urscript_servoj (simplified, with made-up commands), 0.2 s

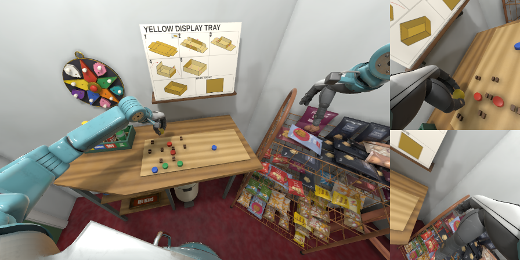R joints 74 39 -41 97 50 -99 36, 565 -254 338, 0 0 -100, 100 0 0, 96, tips 15 -12 123, 21 106 124, 4 106 125. L joints 40 51 -37 106 40 -73 36, 525 307 141, 0 0 -100, -100 2 0, 21, tips 15 -29 124, 21 -66 125, 4 -65 125. Torso joints 384. Base. Camera 123 22 595, 69 19 -70, 26 -96 0
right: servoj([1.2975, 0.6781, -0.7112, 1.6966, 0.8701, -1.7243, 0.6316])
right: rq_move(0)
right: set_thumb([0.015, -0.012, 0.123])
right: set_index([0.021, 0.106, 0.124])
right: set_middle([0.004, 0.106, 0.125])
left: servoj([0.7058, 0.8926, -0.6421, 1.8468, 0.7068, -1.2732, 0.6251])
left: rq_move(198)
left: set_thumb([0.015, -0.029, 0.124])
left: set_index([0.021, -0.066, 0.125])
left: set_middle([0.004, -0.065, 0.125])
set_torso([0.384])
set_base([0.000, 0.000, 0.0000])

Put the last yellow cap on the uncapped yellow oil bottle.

left: servoj([0.6385, 1.0350, -0.5568, 1.8649, 0.7928, -1.2303, 0.6234])
left: rq_move(239)
left: set_thumb([0.016, -0.039, 0.121])
left: set_index([0.020, -0.060, 0.124])
left: set_middle([0.004, -0.061, 0.124])
set_base([0.000, 0.000, -0.0002])
